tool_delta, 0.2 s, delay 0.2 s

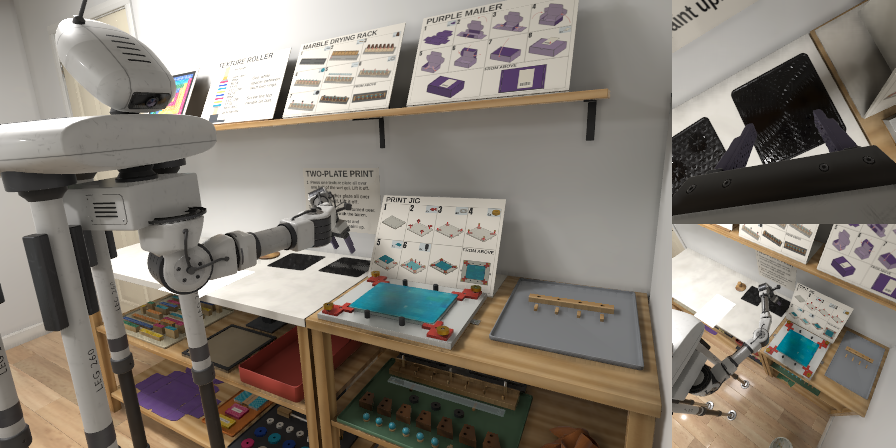R -4 444 1489, 32 90 29, 66 1 -75, 80. Base. Camera 1326, -2 23 97, 100 7 0

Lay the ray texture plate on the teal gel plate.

R498500566499499499500 B500500500
